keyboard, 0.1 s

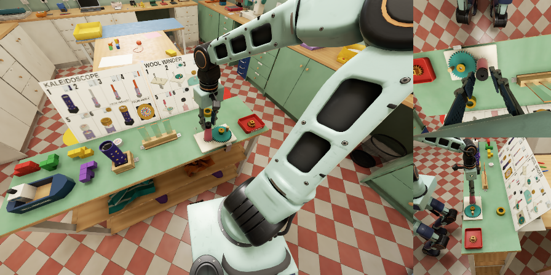R 8 453 424, 0 100 1, -85 1 -53, 41. Camera 1353, 0 80 60, 100 0 0

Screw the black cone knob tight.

> q2 x19
